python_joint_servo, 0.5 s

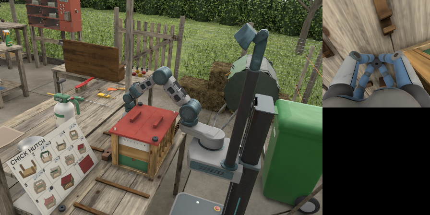R joints 14 -11 40 99 0 41 -117, 633 -60 19, 0 0 -100, -41 91 0, 23, tips 0 -20 157, 22 0 158, 0 22 158, -20 0 157. Torso joints 584. Base. Camera 6 1245 950, 26 -85 -45, -94 -33 8
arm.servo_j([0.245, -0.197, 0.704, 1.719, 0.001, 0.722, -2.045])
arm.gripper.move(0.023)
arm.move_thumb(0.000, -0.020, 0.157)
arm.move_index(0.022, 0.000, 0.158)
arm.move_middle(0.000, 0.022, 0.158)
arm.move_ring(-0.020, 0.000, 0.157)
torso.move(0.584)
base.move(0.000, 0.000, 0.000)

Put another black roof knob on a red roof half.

arm.servo_j([0.233, -0.192, 0.612, 1.646, 0.002, 0.886, -2.034])
arm.gripper.move(0.008)
arm.move_thumb(0.000, 0.006, 0.141)
arm.move_index(-0.016, 0.000, 0.131)
arm.move_middle(0.000, -0.017, 0.130)
arm.move_ring(0.016, 0.000, 0.132)
